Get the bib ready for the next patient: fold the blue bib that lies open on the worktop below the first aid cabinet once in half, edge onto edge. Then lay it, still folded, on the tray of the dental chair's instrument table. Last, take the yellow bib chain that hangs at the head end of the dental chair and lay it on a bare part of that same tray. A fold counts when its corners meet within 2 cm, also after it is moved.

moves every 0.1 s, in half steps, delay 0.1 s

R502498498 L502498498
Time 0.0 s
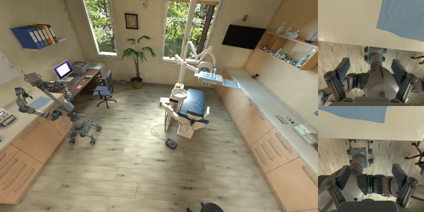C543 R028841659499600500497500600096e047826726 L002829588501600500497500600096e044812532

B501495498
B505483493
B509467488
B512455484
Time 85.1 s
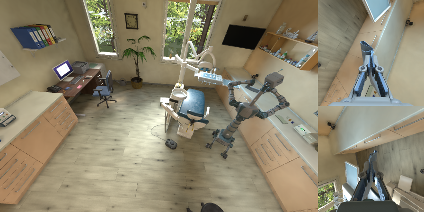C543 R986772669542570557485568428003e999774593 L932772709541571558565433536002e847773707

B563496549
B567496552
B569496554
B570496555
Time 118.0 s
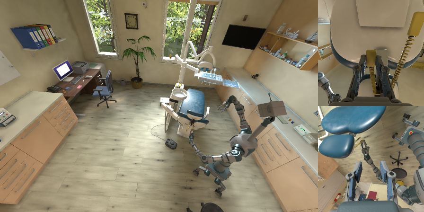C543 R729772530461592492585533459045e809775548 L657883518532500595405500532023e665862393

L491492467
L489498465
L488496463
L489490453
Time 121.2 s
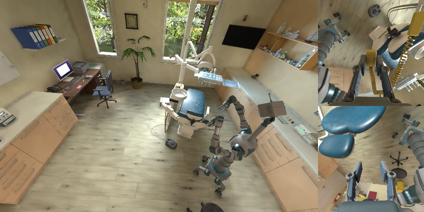C543 R729772530461592492585533459045e809775548 L671774467499593536452468582023e663773389

hold
hold
hold
hold
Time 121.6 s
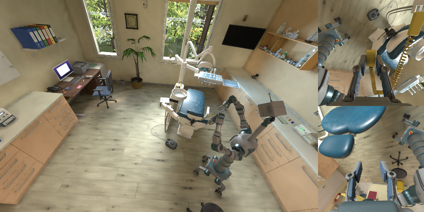C543 R729772530461592492585533459045e809775548 L671772469497594535454467583023e664772389

hold
B501497496
B502492488
B504486479
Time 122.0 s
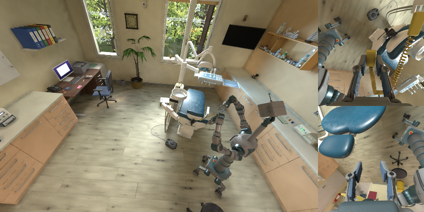C543 R730772530461592493585533458045e812775549 L671772470498593536455467583023e664772392

B505480471
L513496511498500502500 B507474463
B508470455
L513494507 B509466448
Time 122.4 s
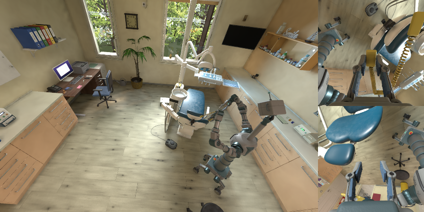C543 R744772543460592497580533450045e831775555 L680772489501593536463467587023e667771416

B509461442
L504496498 B510457436
B510455430
B511452426
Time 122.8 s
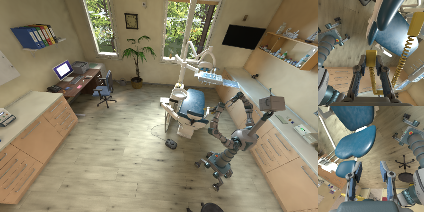C543 R776772564460592504570533436045e865775559 L703772522507594535479467592023e677771453

B511449423
B512447420
B512446418
B512445417
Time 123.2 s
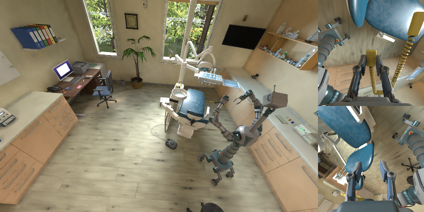C543 R821772581462592513553533422045e907775555 L741772557515594532502468595023e699771497

B512445417
B512446418
B511447421
B511449424
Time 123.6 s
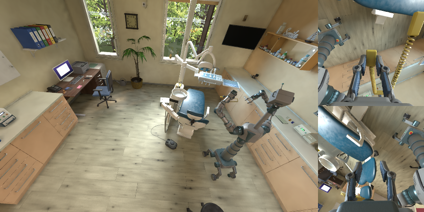C543 R879772587467592523529533410045e948775541 L794772586523594526528468591023e732771535

B511452427
B510456431
B509459437
B509463444
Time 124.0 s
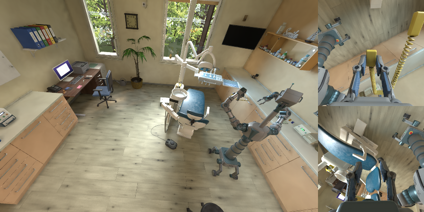C543 R917772581472591529512533406045e979775521 L834772597527594522544468584023e767771561

B509467450
B507472457
B506477465
B505482473
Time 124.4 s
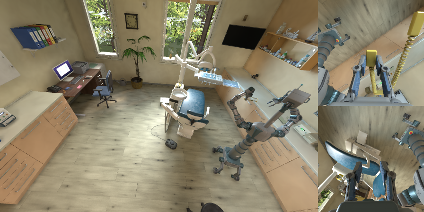C543 R945772572476591533498533406045e996774506 L866772599530594518556468577023e791772573

B503488481
B501494490
B502498498
B505500502
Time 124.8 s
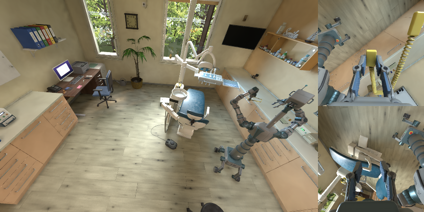C543 R954772568478591534494533406045e999774502 L876772599531594516559468574023e798772576

B510500503
B515500503
B520499504
B525498505
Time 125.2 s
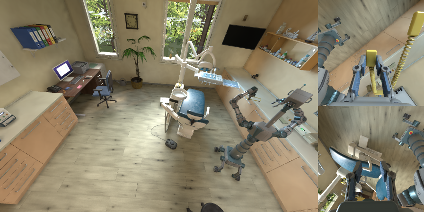C543 R953772574478592533494533406045e999775508 L875772604532593516558467574023e800772581

B531498506
B536498507
B540499508
B544499509
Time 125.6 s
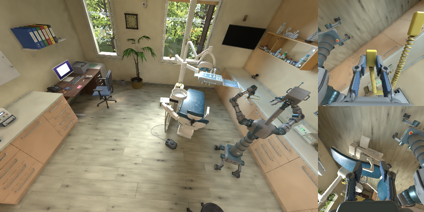C543 R958772588477592533496533406045e999775524 L879772616531594517557467575023e804771593

B548499510
B552498510
B556498511
B559497512
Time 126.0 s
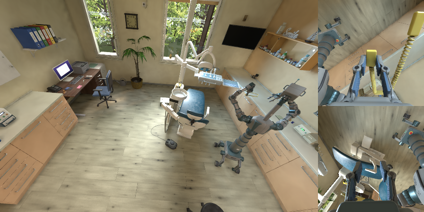C543 R963772610476592532499533406045e999775549 L883772636530594518555467577023e809771611

B562497513
B565497513
B568498513
B569498514
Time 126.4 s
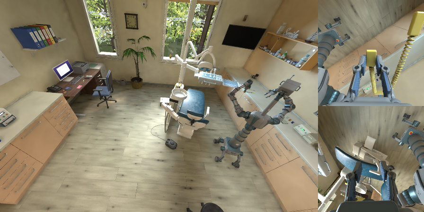C543 R969772638475592531503533406045e999775580 L888772662530594519552467579023e815771634

B571498514
B573497515
B574497515
B574497515
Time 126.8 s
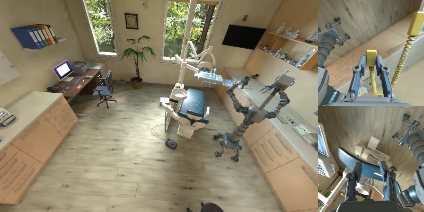C543 R974772671473592530507533406045e999775616 L892772691529594521548467581023e820771660

B575497515
B575498515
B574498515
B573498514
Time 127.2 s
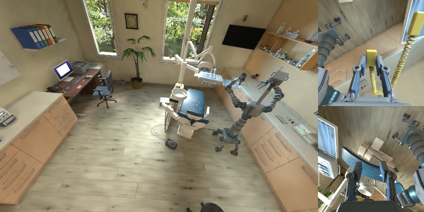C543 R978772706472592529511533406045e999775653 L895772721528594522545467583023e824771687

B572497514
B571497514
B569497514
B566498514
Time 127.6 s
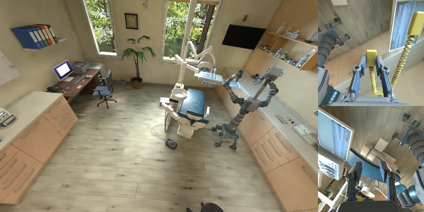C543 R979772739471592528515533407045e999775688 L896772751527594523541467585023e827771713

B563498513
B561498512
B558497512
B554498511
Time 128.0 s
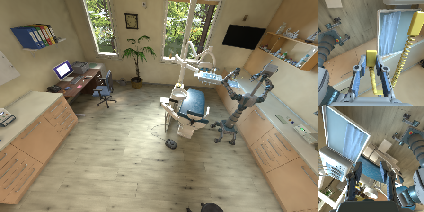C543 R980772768470592526519533407045e999775719 L896772777526594524538467587023e829771736

B550498510
B547498509
B543498508
B538499508
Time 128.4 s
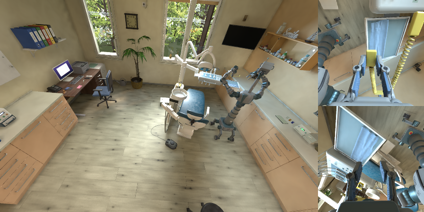C543 R980772791469592526522533408045e999775742 L896772797525594525535467588023e830771754

B533499507
B528499506
B523499504
B518499503
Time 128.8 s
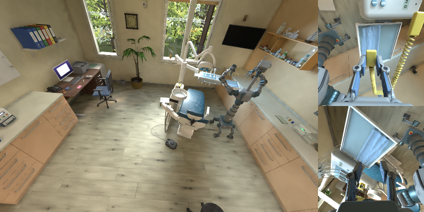C543 R979772805469592525523533408045e999775757 L895772810525594525533468589023e829771764

B513499503
B508499502
hold
hold
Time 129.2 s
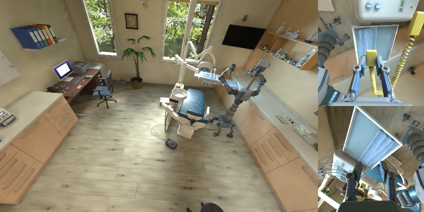C543 R979772811468592525524533409045e999775761 L894772815525594525533468589023e830771768

hold
hold
hold
L502500500
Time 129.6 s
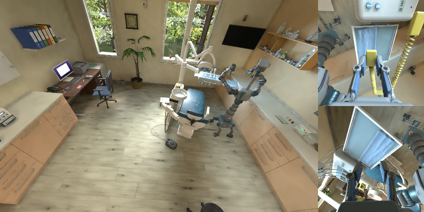C543 R979772810468592525524533409045e999775761 L895772814525594525533467589023e830771768

L515512507498500502500e511494505
L530526515496500504500e521490508
L540534522495500507500e530494517
L547542528493498507500
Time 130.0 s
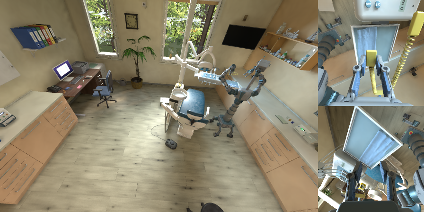C543 R979772810468592525524533409045e999775761 L900777818522595522534471590023e833770769

L553548531493498507500
L557554533493498509500
L562556534491500509500
L562556534491500509500
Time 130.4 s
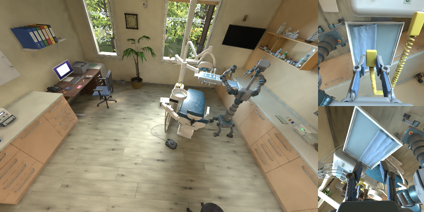C543 R979772810468592525524533409045e999775761 L910788825516597517534479592023e845772777

L562556534493498509500
L562558534493498509500
L560558534491498509500
L560558534491498509500
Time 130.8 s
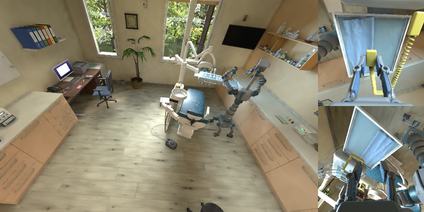C543 R979772810468592525524533409045e999775761 L925802834508599508534490593023e860775785

L557560533489498511500
L553564531489500511500
L549564527493500507500
L541562524498500504500
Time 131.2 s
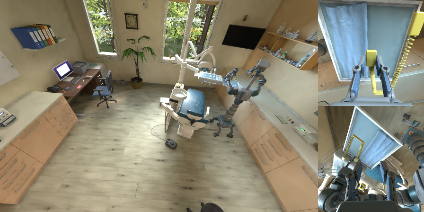C543 R979772810468592525524533409045e999775761 L938817842500600500534500594023e879782790

L524560516
L509558507
L500550500
L496542498
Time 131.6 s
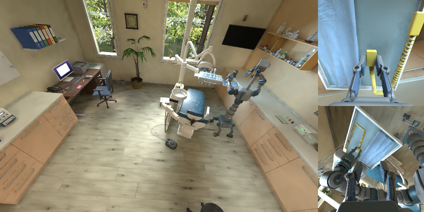C543 R979772810468592525524533409045e999774761 L942829844499600500534500594023e881788793

L496532496e496514504
L498522496e502510504
L498508496e504506502
hold
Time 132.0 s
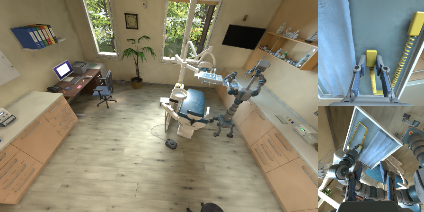C543 R979772810468592525524533409045e999774761 L942836844499600500534500594023e880790794

hold
L498496498
hold
L498498496
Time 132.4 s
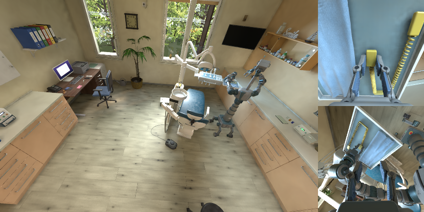C543 R979772810468592525524533409045e999775761 L942836844500600500534500594023e880790794

L498502496
hold
L498502498
hold
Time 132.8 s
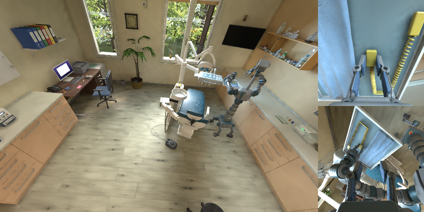C543 R979772810468592525524533409045e999775761 L942836844500600500534500594023e880790794

hold
hold
L496498496500498500515
hold
hold
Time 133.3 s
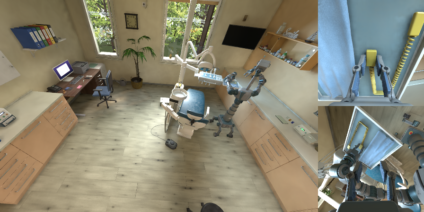C543 R979772810468592525524533409045e999775761 L942837844500600500533500594037e879790794

hold
hold
hold
L498484496
L498464496
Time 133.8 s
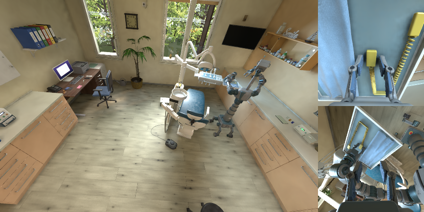C543 R979772810468592525524533409045e999775761 L942836844500600500533500594038e880790794

L498438496
L495416494
L483406486
L463406475
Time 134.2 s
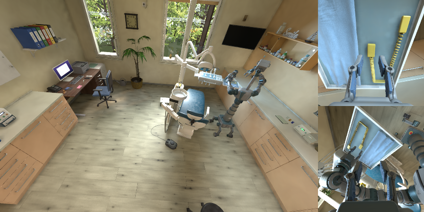C543 R979772810468592525524533409045e999775761 L941820843500600500533500594038e882783791

L444412465506500495500
L432418460511500489500
L425424455513502487500
L423430453513502487500
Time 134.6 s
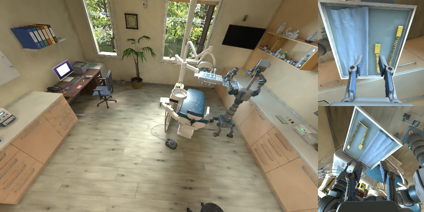C543 R979772810468592525524533409045e999774761 L928802835506600507534491594038e864775786

L425432453511500489500
L425434453511500489500
L425434453511502489500e421484457
L425434451511502489500
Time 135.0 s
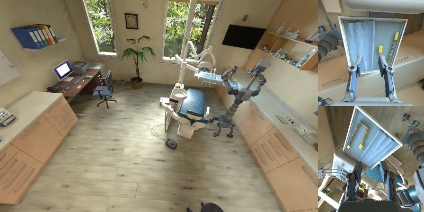C543 R979772810468592525524533409045e999775761 L912788826515597517533479592038e844771777

L427434453509500489500
L429438457509500491500
L440448462507500491500
L453460470505500493500
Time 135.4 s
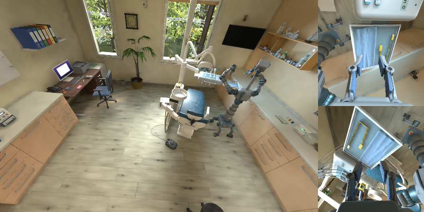C543 R979772810468592525524533409045e999775761 L897775816522594524531469590038e831770768

L470474481504502496500
hold
L500496496
hold
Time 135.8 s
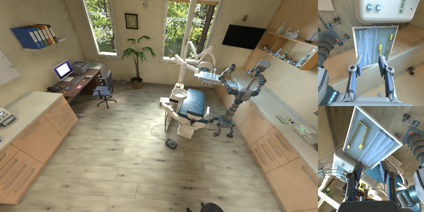C543 R979772810468592525524533409045e999775761 L893772814525593526531467589038e828770765

hold
hold
hold
hold
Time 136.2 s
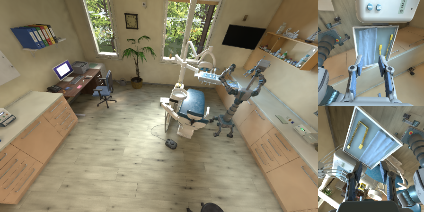C543 R979772810468592525524533409045e999775761 L894772814524594526531468589038e828770765

hold
hold
hold
hold
